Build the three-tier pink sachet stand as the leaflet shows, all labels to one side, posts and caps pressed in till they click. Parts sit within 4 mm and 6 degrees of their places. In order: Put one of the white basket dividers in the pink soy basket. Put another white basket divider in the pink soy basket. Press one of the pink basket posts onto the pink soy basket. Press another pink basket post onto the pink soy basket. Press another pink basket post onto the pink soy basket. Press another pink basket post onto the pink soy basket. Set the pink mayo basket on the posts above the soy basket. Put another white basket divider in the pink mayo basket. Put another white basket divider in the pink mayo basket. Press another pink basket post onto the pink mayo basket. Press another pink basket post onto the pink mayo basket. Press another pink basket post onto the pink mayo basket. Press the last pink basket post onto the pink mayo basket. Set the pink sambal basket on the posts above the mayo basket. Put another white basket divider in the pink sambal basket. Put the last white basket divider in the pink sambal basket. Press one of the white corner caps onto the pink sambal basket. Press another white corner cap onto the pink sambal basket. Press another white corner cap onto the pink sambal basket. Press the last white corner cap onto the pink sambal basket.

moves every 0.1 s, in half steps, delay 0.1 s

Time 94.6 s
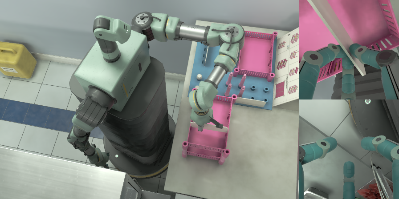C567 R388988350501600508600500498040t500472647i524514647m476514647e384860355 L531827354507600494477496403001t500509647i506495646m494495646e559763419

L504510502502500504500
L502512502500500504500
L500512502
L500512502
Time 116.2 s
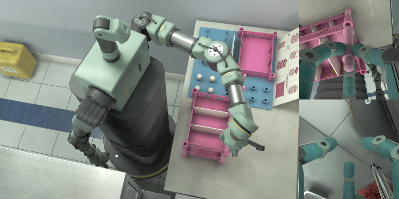C567 R388988350501600508600500498040t500472647i524514647m476514647e385860355 L556806324500600500499500400011t500513645i511494646m487493646e543752394

hold
hold
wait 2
L500502504
L500506504
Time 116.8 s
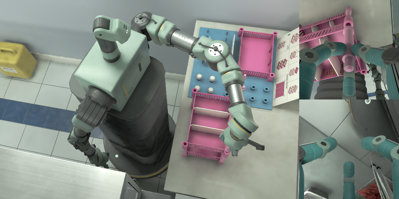C567 R388988350501600508600500498040t500472647i524514647m476514647e385860355 L556806324500600500499500400011t500513645i511494646m487493646e543752394

L500510506
L500510506
L500510504
L500512504
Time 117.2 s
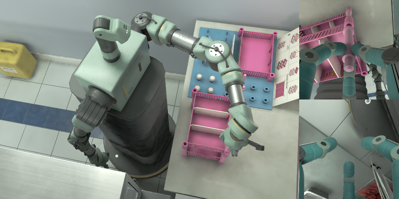C567 R388988350501600508600500498040t500472647i524514647m476514647e385860355 L556808325500600500499500400011t500513645i511494646m487493646e543753394

L498512504
L498512504
L498512504
L498512504
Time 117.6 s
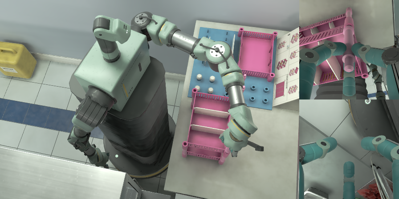C567 R388988350501600508600500498040t500472647i524514647m476514647e385860355 L556811325500600500499500400011t500513645i511494646m487493646e544755395

L498512504
L498510504t500477486i467517473m532516475
L500510504
L500512504
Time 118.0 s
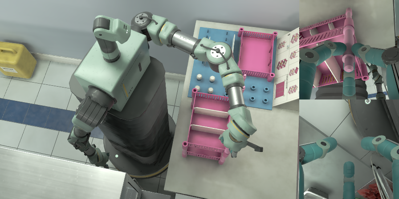C567 R388988350501600508600500498040t500472647i524514647m476514647e385860355 L556813325500600500499500400011t500512645i511493646m487493646e545756395

L498512504
L498512504
L498512504
L498516504
